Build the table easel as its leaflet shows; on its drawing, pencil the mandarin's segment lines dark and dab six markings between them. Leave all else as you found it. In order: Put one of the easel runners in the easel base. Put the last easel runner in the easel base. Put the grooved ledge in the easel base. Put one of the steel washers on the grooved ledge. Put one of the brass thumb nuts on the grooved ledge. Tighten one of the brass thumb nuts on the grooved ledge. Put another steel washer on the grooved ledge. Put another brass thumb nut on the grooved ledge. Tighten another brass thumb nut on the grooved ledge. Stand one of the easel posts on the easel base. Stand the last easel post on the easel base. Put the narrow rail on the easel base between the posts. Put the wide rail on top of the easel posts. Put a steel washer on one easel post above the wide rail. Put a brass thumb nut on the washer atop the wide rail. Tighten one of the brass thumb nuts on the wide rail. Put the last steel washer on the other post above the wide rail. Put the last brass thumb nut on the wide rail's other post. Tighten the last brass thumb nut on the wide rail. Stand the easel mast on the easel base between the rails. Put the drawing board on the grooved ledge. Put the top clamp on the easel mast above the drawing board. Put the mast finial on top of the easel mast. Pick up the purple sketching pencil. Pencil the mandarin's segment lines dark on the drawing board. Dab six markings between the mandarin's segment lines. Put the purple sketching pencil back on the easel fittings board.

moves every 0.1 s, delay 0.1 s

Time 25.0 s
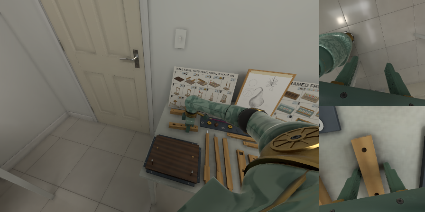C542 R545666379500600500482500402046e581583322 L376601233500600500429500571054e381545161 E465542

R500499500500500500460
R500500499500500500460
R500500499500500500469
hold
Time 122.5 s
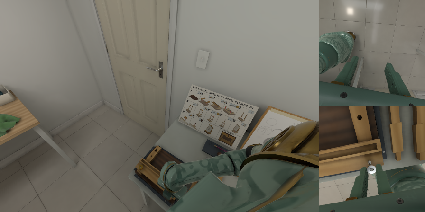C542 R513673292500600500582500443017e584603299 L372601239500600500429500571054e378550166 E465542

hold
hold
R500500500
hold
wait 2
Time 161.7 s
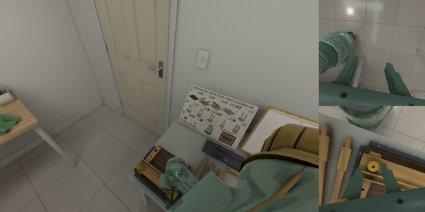C542 R514669294498600500400498504036e565614240 L372601239500600500429500571054e378550166 E465542

R513498501495462506500
R513501501495461507500
R512502500496461508500
R512502500496462509500
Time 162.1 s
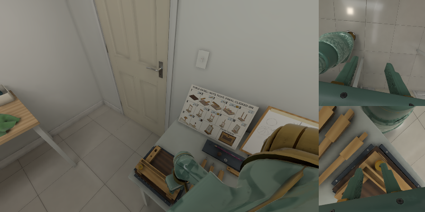C542 R519668294492599491412489454036e578613250 L372601239500600500429500571054e378550166 E465542

R512502500497463510500
R512503501498463511500e526487522
R512503501498462512500e522487519
R512503500499463513500e520487517
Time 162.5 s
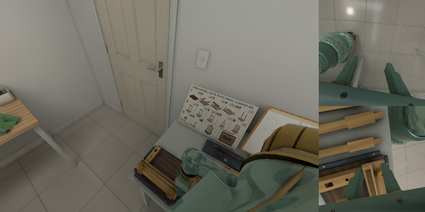C542 R524669294486597482452477416036e591608261 L372601239500600500429500571054e378550166 E465542

R512503500500463514500e519487515
R512504500500464514500e516488513
R512504501501464515500e513489512
R512504501502464517500e511490509
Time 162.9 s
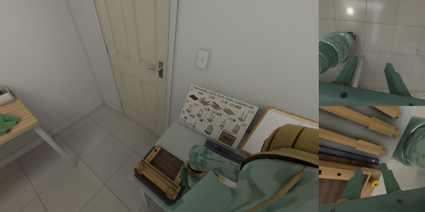C542 R530671294480594472507473404036e598602268 L372601239500600500429500571054e378550166 E465542

R512505500502465518500e509492507
R511505500503465518503e507494506
R510506500504466519500e504496505
R509508500504470517500e500499503
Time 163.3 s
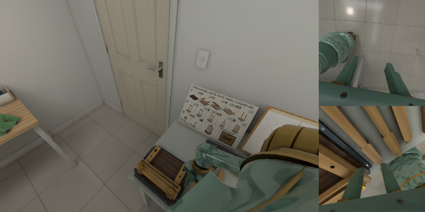C542 R534673294474589463559485421039e602599271 L372601239500600500429500571054e378550166 E465542

R506513500502481511500
R502514500501491505500
R501509500
R500503500
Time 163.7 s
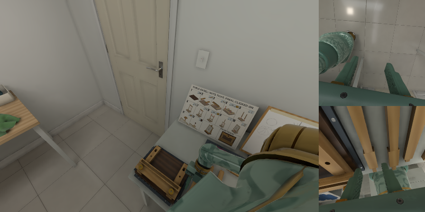C542 R537678294470585457581499442039e601600272 L372601239500600500429500571054e378550166 E465542

hold
R500500500
hold
hold
R497507496500500501500
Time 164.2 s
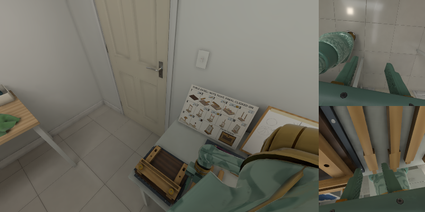C542 R537679295470586458582500442039e601600272 L372601239500600500429500571054e378550166 E465542

R494514492
R494517492500501501500
R497518495
R499518498
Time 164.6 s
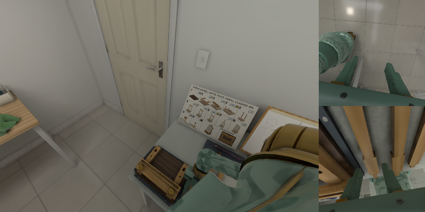C542 R535684292469585458581501442039e598602270 L372601239500600500429500571054e379550166 E465542

R501517500
R501511500
hold
R500500500
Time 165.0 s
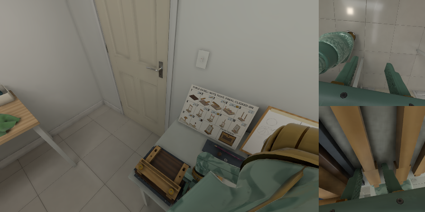C542 R535690292469585458581501442039e595605269 L372601239500600500429500571054e378550166 E465542

R500500500500500500461
hold
hold
hold
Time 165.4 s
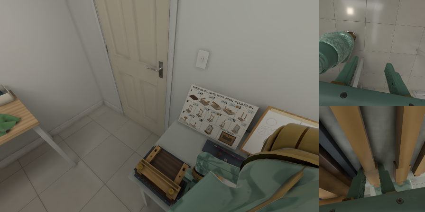C542 R535690292469585458581501442025e594605270 L372601239500600500429500571054e378550166 E465542

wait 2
R501484502501500499500e507495498
R503469506504500497500
R509461517511500492500
R515460529518500487500e522480507
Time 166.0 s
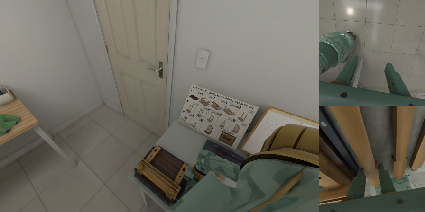C542 R536684293471587460581501442025e598603269 L372601239500600500429500571054e378550166 E465542

R520460538523499484500e518482509
R519462543524499483500e512487513
R508466546524500483500e499498518
R495471548524500483500e484512522
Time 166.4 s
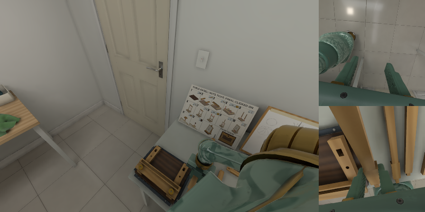C542 R543668307491599488582501442025e606595273 L372601239500600500429500571054e378550166 E465542

R478481544524500483500e464528519
R464491538524500483500e446538514
R456496534524501483500
R453497531524500483500
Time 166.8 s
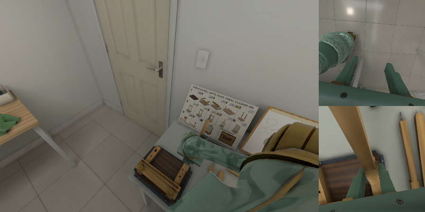C542 R535659325515596522582500443025e592605280 L372601239500600500429500571054e378550166 E465542

R452497529524500483500
R452497529525500484500
R451497528524499484500
R453498526523499484500
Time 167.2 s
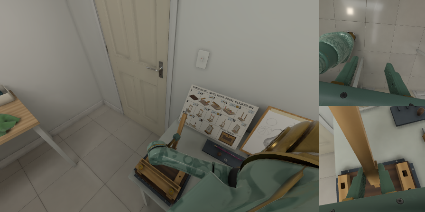C542 R516659338538577552581500442025e564615285 L372601239500600500429500571054e378550166 E465542

R464500519517499488500
R478503512511498493500
R490504506
R496503502502499500500
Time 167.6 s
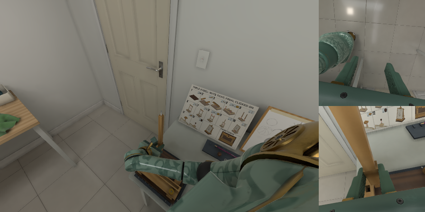C542 R501659347549553569582499442025e544615290 L372601239500600500429500571054e379550166 E465542

R499501500501500500500
hold
hold
hold
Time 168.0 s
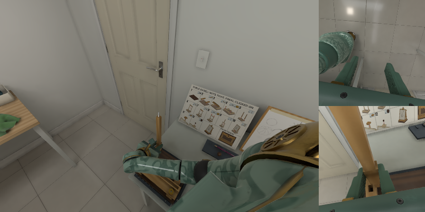C542 R500659347549552570582500443025e542614291 L372601239500600500429500571054e379550166 E465542

R492503504499501500500
R484506507
R485505506499501500500
R493502502
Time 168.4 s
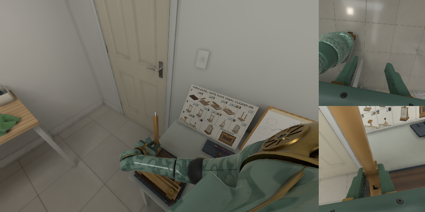C542 R496661349550552569581500442025e537613292 L372601239500600500429500571054e379550166 E465542

hold
hold
hold
hold
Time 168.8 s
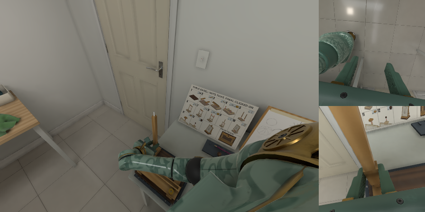C542 R495661350550553569581500442025e535613292 L372601239500600500429500571054e378550166 E465542

R500500500
R500500500500500499500
R500501500
R500503501
